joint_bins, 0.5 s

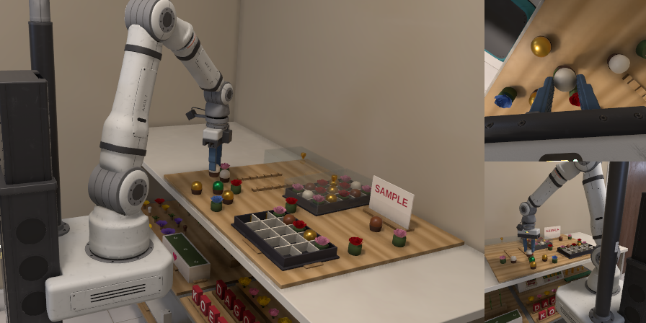R joints -31 10 121 1 48 76, 416 215 880, 1 1 -100, 71 71 1, 32. Torso joints 362. Base. Camera -265 -1177 1404, 46 83 -31, 88 -47 6

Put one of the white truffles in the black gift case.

186 110 150 129 124 70 66 128 128 128 128
